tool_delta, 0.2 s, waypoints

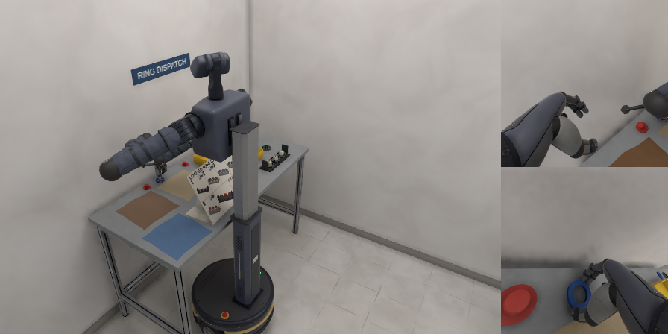R -591 1229 1919, -1 100 2, -32 -2 95, 50, tips 15 12 124, 24 77 125, 7 77 126, -10 40 58, -21 40 53. L -623 918 1671, -25 94 23, 69 34 -64, 50, tips 15 -14 125, 24 -80 125, 6 -79 126, -10 -41 66, -22 -40 59. Base. Camera 1246, 0 51 86, 100 0 0

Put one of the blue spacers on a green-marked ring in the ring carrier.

R500501489501500500481t500510499i500496500m500494498r500501498l500501499 L500500500500500500499t500500500i500500499r500500500l500500500 B500500500
